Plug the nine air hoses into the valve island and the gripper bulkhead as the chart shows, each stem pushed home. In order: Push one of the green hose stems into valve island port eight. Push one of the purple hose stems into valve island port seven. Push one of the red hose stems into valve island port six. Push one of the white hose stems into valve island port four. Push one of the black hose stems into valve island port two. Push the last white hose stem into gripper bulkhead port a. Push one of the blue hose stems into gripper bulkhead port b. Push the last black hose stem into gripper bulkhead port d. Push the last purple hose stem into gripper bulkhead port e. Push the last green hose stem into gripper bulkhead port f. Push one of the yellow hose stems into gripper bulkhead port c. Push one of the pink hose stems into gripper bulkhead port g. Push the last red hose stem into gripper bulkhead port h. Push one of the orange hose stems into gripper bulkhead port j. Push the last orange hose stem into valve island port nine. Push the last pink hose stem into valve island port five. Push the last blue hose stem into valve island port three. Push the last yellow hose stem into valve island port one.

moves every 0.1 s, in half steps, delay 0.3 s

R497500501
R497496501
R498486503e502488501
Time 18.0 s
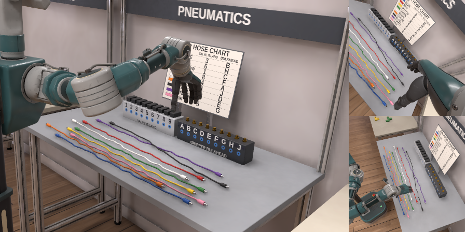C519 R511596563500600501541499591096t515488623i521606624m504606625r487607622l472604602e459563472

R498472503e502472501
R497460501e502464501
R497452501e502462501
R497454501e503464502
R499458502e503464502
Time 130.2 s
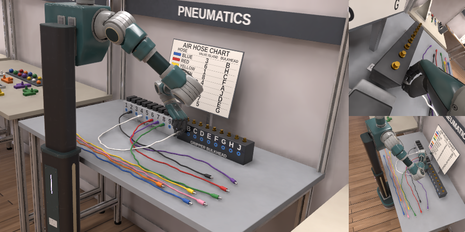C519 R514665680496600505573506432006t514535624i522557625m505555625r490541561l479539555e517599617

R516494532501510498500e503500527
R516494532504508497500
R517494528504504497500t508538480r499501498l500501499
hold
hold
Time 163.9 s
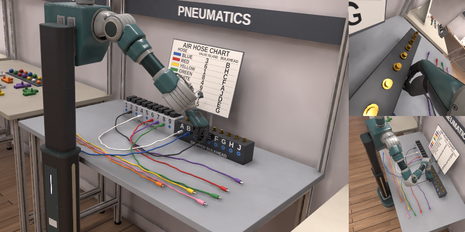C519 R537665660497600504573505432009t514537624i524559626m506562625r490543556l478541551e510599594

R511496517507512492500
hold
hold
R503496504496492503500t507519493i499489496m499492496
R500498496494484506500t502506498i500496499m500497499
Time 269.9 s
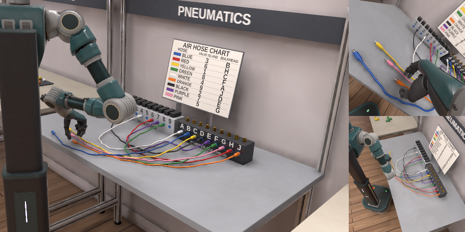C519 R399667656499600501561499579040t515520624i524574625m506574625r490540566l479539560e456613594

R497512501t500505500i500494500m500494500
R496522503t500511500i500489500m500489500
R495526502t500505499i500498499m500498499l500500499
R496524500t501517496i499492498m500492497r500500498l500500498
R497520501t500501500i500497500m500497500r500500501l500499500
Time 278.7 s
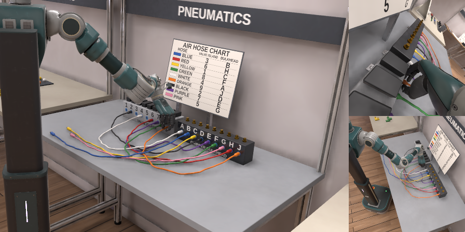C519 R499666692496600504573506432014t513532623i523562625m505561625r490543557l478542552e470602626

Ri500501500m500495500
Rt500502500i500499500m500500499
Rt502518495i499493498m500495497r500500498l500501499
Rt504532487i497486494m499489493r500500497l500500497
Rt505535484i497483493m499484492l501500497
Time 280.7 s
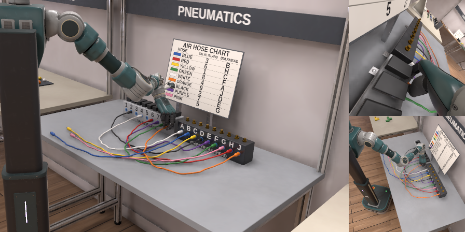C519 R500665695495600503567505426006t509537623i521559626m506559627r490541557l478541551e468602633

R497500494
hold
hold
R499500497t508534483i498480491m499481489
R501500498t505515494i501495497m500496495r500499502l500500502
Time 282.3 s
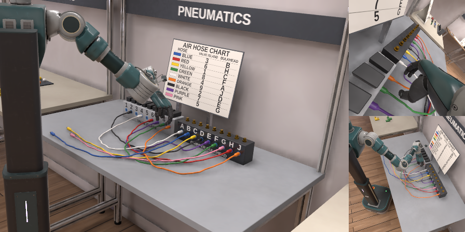C519 R493654686496600504578506438046t515517624i523577625m506577625r490540564l478539558e474599617

R377506491498454499500e497504501
R372508495497454501500e491510516
R372510495500452500500e489514524
R373510493500452500500e495506541
R378508494500456500500e505490569
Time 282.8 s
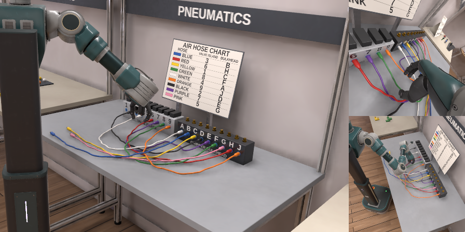C519 R465651678497600502596503471045t515517624i523577625m506576625r490540566l479539560e474599609

R391508494500460500500e507478586
R404508495500464500500e503474593
R409506495499466502500e493474599
R409506495499466502500e480476606
R410506493500468500500e467478608
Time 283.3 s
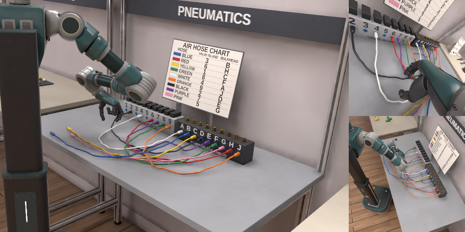C519 R432653677498600501599502513045t515517624i523577625m506576625r490540566l479539560e473599624

R409508495500464500500e454486598
R403512497500456500500e442504575
R409522495500456500500e441520548
R435536493500470500500e456524521
R463546496500482500500e475518504
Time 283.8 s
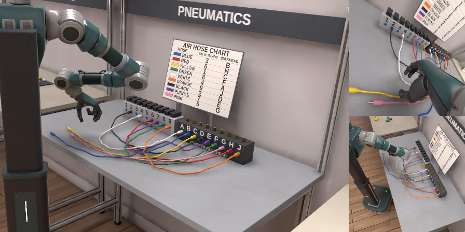C519 R407655676499600501589501545045t515517624i523577625m506576625r490540566l479539560e465595651

R486546497500488500500
R497536498500492500500
R499518497
hold
hold
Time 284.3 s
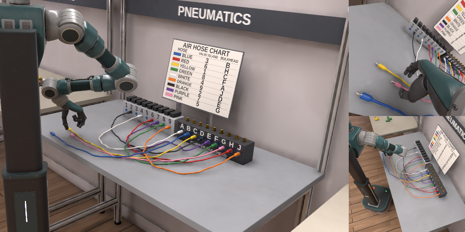C519 R392665675499600500575500567044t515517624i523577625m506576625r490540566l479539560e454601657

R498498499500498500500t500498500i500502500m500502500
R497500501t500497500i500503500m500503500
hold
R496500500502498501500
hold
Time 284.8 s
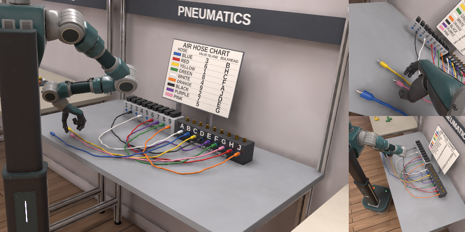C519 R392667675499600500573500568045t515517624i523577625m506577625r490540566l479539560e454601657

hold
hold
R498510495t500506500i500495500m500495500
R497520494
R497520494i500495500
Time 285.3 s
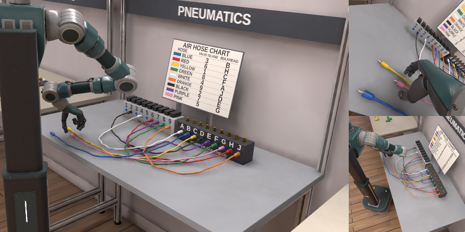C519 R392667675499600501572500569050t515514624i523579625m506579625r490540566l479539560e454601657

R497514496t500504500i500495500m500496500
R494506494t500504500i500495500m500496500
R490502490i500495500m500496500
R489500487t500504500i500495500m500496500
R490500490t500504500i500495500m500496500
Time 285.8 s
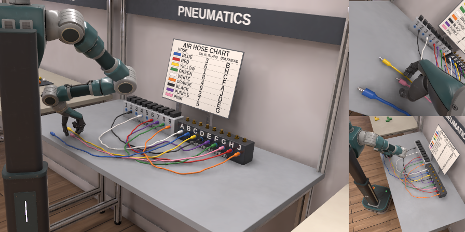C519 R391672675499600501572500569037t515521624i523572625m506573625r490540566l479539560e453603656

R494502494t500504500i500495500m500496500
R499506497t500504500i500495500m500496500
R501512498t500504500i501500500m500496500
R501516498t500505500i500501500m500496500
R497512496t499504500m500501500
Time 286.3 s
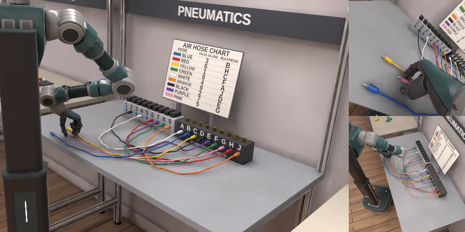C519 R389672673499600501572500569024t515527624i523565625m506567625r490540566l479539560e451604655

Rt499505500
Rt500505500
R501504498t500505500
Rt500506500
R503504499499502497500t500507499
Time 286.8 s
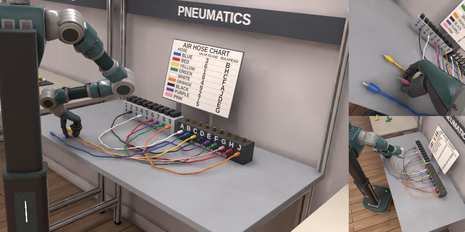C519 R389674673499600501572500569018t515532625i523565625m506565625r490540566l479539560e451605655

Rt500508499e497498505
R500504500501500498500t500507499
Rt500506499
R501504498t501505498i500497499m500498499
Rt502510496i499494498m500495498r500500497l500500498
Rt502515494i499491498m500492498l501500497
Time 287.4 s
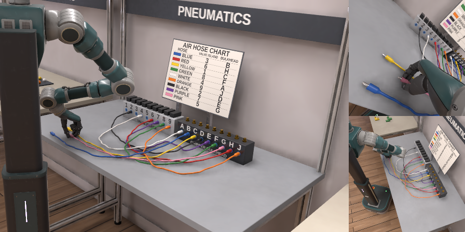C519 R389674673499600500573501569013t514538625i523565626m506566625r490540566l479539560e451604656

Rt502516494i499492498m500493498r500500497
Rr500500497l501501497
Rr500500497
Rr500500497l500500498
Rr500500497l500500498
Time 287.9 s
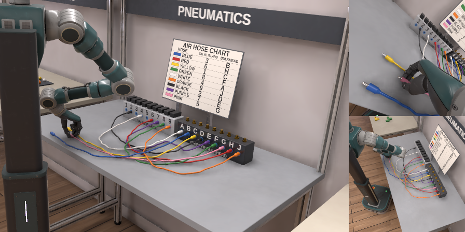C519 R389674673499600501573500569009t515540624i524563625m506564625r490540563l479539557e451604655

hold
R500494500r500501497l500501498
R500482500
R508464502500504500500
R518452505501508498500r499501499l500501499
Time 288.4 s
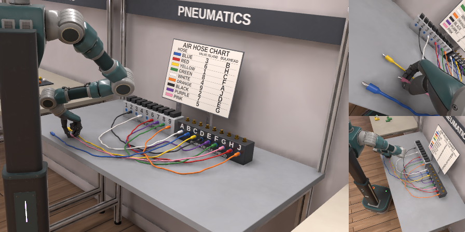C519 R389674673499600501573500569009t515540624i524563625m506564625r491540559l479540553e451604655

R530444512501514498500
R541444516501522498500e534468505
R553454520501532498500t501514495r500501499e534466505
R558470523502542497500e530462512
R562486525502548497500e526464510
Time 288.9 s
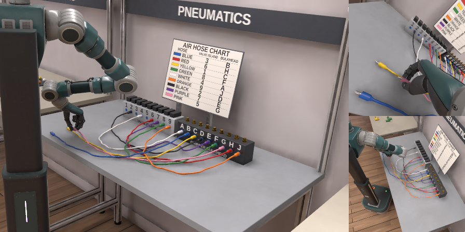C519 R394664675500600501577500564009t515540624i524563625m506564625r490542557l478541552e455601656

R564498524500550496500e526472498
R566502525500552496500e524480490
R566502525500552496500e525482489
R566502525500552496500e522484489
R566504525500550496500e519486490
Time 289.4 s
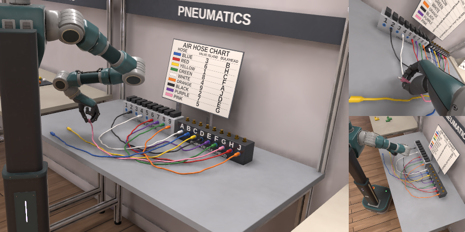C519 R410658682502600501595498530009t514540624i524563625m506564625r490543556l478542551e462592658

R566502525500550496500e518484492
R566502525500552496500
R566502525499552497500
R568502526499550497500
R567502528499552497500
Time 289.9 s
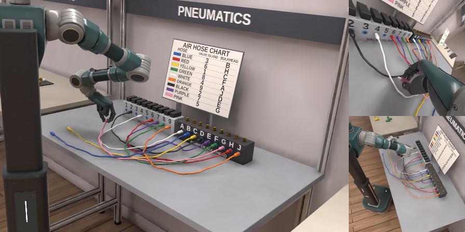C519 R429659689506600499598494482009t514540624i524563625m506564625r490543556l478542551e468588655

R565504532499550497500
R560506540499534497500
R558508548501518498500
R557512557t502514495m499493497
R556514559503504499500
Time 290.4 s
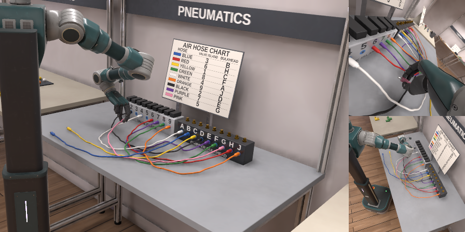C519 R447660697506600494578492438009t514540624i524563625m506565625r490543556l478542551e469586654

R547512551
R535508540
R520502522e488496518
hold
hold
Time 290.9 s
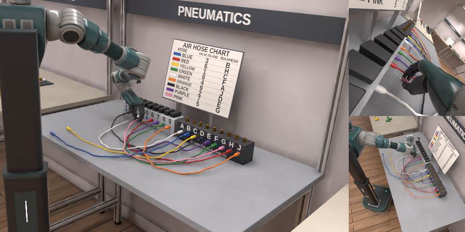C519 R463664713506600494571492430009t514540624i524563625m506565625r490543556l478542551e464587660

hold
hold
hold
R498500499500502500500
hold
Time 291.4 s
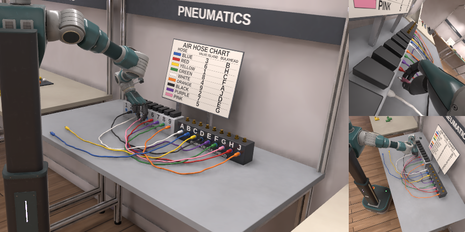C519 R465664716506600495571492431009t514540624i524563625m506565625r490543556l478542551e463586662

R497498496
hold
R502500505503506499500t503513495m500492496
R503502520504514497500
R503502523502512497500
R505500516
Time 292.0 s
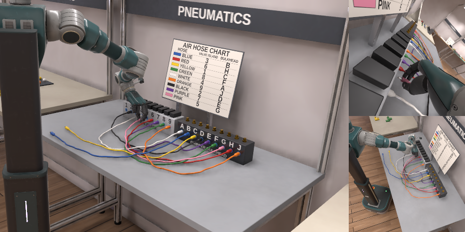C519 R465664716506600494571492430009t514540624i524563625m506565625r490543556l478542551e463586662

R507498508
R507496504
R504498500
R501498498
hold
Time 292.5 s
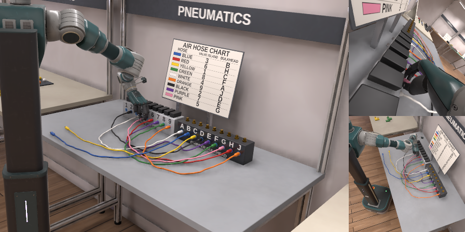C519 R467665721507600495566492425009t514540624i524563625m506564624r490543556l478542551e458587667

hold
R505498507504504497500
R511498517506506494500t504520491i498489496m500490496
R508498514506504494500t505522491m500489496
Ri499488496m500488495
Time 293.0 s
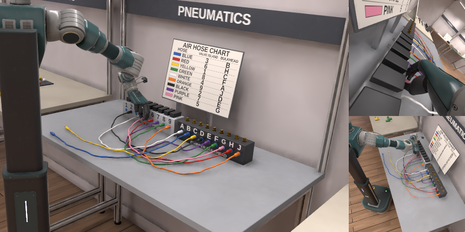C519 R468665721507600495566492425009t514540624i524563625m506564624r490543556l478542551e457587667

Rt506521491i499488496
hold
Rt505516494i499491497m499490496
R502498501498496503500t502505498i500497499m500497499
R499498493496492507500t500499500i500501500m500501500
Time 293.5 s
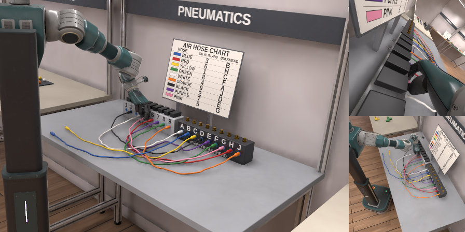C519 R469665723510599497563492423008t512541624i523563625m506565624r490543556l478542551e455588668

R498500483496484507500t500499500i500501500
R497502477495478504500t500499500i500502500m500502500
R496502479497484501500i500501500m500501500
Ri500499500m500499500
Rt499503499i500498500m500497500
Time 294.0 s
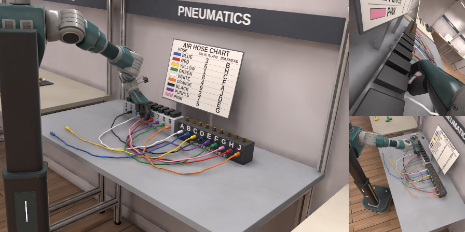C519 R469665722506600495568492427012t513538624i524564625m506566625r490543556l478542551e458587667

Rt499504499i500497500m500496500
Rt501501500m500499501r500498510l501498508
Ri500496501m500497501
Ri500496500m500496500
Ri500495500m500495500
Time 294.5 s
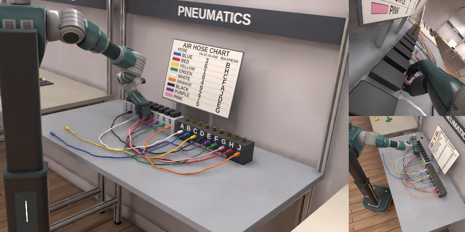C519 R468666720506600495573492432013t513536625i524563625m506564625r490543556l478542551e460587665

Ri500497500m500495500
Rt501502499i500499499m500495500
Ri500499499m500495500
Rt501510497i499494498m500497498
Rt503525491i498487496m499491495r500500498l500500498
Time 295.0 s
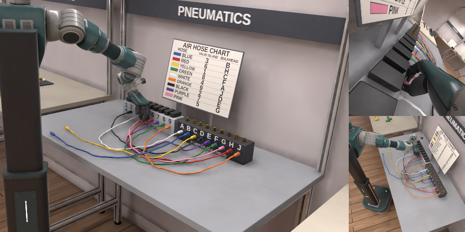C519 R469666720506600495573492432010t514534625i524559626m506559625r490541566l479539559e460587665

Rt505537483i496481493m499485491r500500497
Rt505536483l500500497
R498496499r500500497
R500496500500502500500i498481492r500500497l501501498
R502496508500506500500l501501498
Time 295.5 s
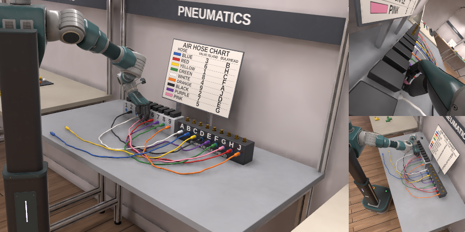C519 R468666720506600495573492432006t515536625i524558626m506556625r490541564l479540558e460587665

R506496517502508501500t506539479i496479490m498483490r500500497l500501498
R510494526503508499500t506541478m498481490l500500498
R515494531503508499500r500501497l500500498
R513494530l500501498
hold
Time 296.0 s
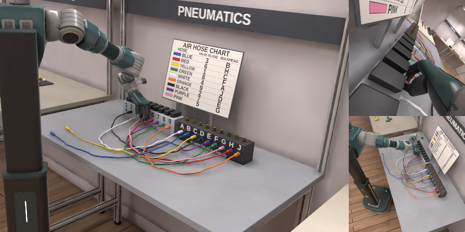C519 R469666720506600493570491430006t514536624i527557626m507557625r490541560l479541554e458588666

Ri491479491m499478488r500501498l500501499
hold
hold
R505492524i494476489m498476486r499501499l500500499
R504490525505500498500
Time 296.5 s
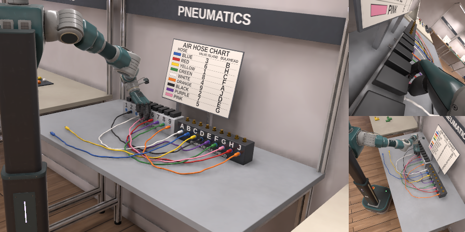C519 R469666721505600492567491426005t509539623i527557626m506559627r490542557l478542552e454588669

hold
R504492525
hold
hold
R503496506503488499500t510529486i496481492m498481490
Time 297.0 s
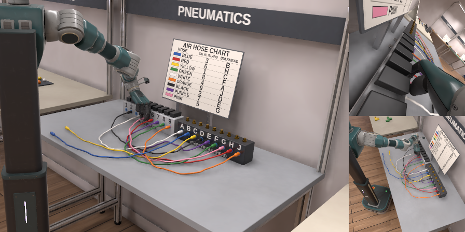C519 R469666722505600493566491425005t507540623i524559627m507561628r490543555l478542551e454588670

R502498492503480499500t503510497i499493498m499493497
R501500489503484499500t499500500i500501500m501501500
R498498492t499500500i500501500m501502501
R494494490t500500499i500502500m501503500
R492492486t500500499i500502500m500503500
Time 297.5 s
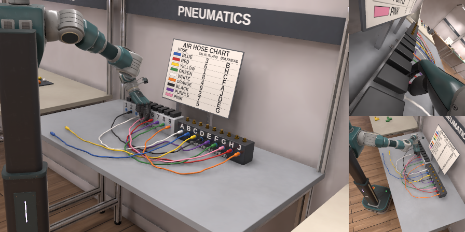C519 R469666722506600494571491430006t507539623i524560627m505560627r490543555l478542551e457588667

R493494487t501496499i500504499m500505499r500499502l500499501
Rt505494500i500503499m500501499r501497503
Rt508494501i500501499m500499498r500500505l501498505
Rt507497501i500499500m500497499r500499504l501499504
Rt503500501m500498499r500500506l501499506
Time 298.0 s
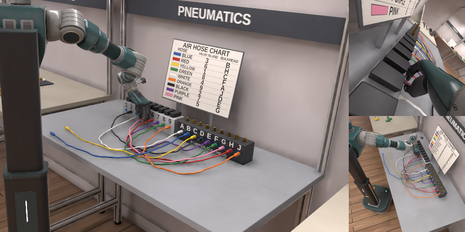C519 R469665720506600495573492432014t507535623i524563627m507565628r490542556l478542551e460587664

Rr500499505
R497498498t500501500i500499499r500500504l500499503
Rl500500502
Rr500500501
R497498496
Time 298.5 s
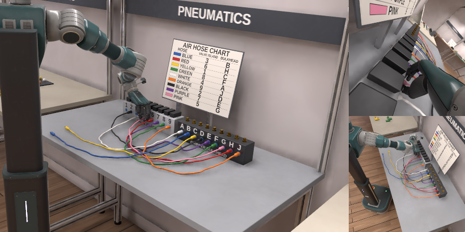C519 R469665720506600495573492432018t515530624i524564626m507563626r490540564l479539558e460587664

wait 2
Rt500505500i500496500m500494500
hold
Ri500496500m500494499
Rt500499500i499500500m500494500
Rt501507498i499497499m499496498
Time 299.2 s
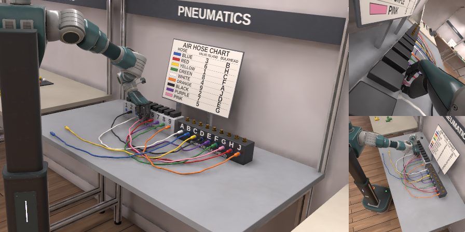C519 R468665720506600495573492432015t515532624i524562625m507562626r490540566l478539560e460587664

Rt503523492i498490497m499490495r500500498l501500498
Rt505537483i497483493m498484490r500500497
Rt506539479i497481492m499482489l501500497
R498498499t505539479m497481489r500500497
R499498502t505539479r500500497l501500498
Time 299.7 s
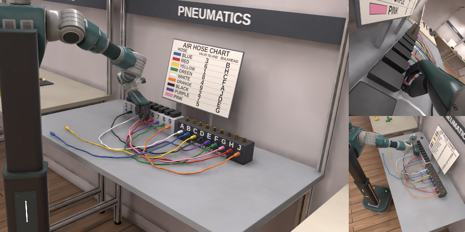C519 R468665720506600495573492432008t515534624i524559625m506556625r490540566l479539559e460587664

R498498508500502500500i494481492r500500497l500500498
R502498517500506500500m498480489r500500497l500500498
R507496524503508499500
R513494535503510499500t506539479i495480491r500501497l500501498
R515494536503510499500
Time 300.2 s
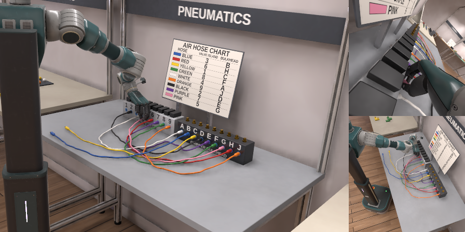C519 R468665720506600494572491431006t515536624i526558625m506556625r490540561l479539555e459587665

hold
Rm497477487r500501499l500501498
hold
hold
R505498507505488498500i494479491r499501499l500501499
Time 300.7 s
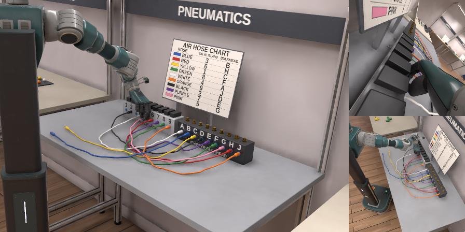C519 R469665722505600492566490425006t513538624i526559626m507558626r490541557l479540553e453588670

R500500491505478498500e548488467
R497500485504484500500
R493500484502494501500
hold
R492500489
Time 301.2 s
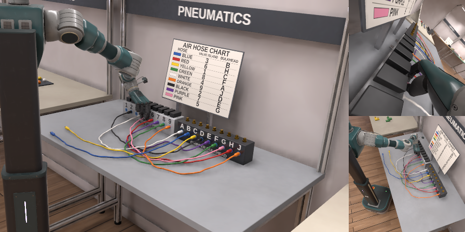C519 R469665722506600494571491430006t513538624i522560626m506558626r490542556l478542551e457587667

hold
hold
hold
R494500490e491516495
Re485530489
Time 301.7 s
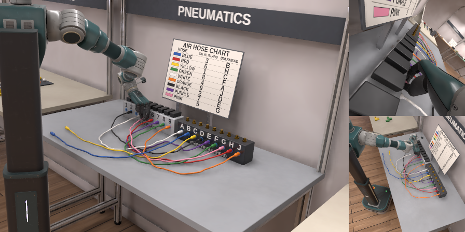C519 R469665721506600495573492432006t515537624i521559626m507557626r490542556l478542551e460586665

Re482536488
Re479536488
Re477536487
Re476534489
R492500489e473534492
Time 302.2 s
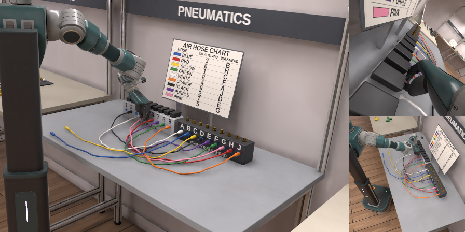C519 R469665721506600496573492432006t515537624i521559626m507557626r490542556l478542551e459591663

Re470534492
Re469532494
Re466530495
Re463530496
R493502492e463528497
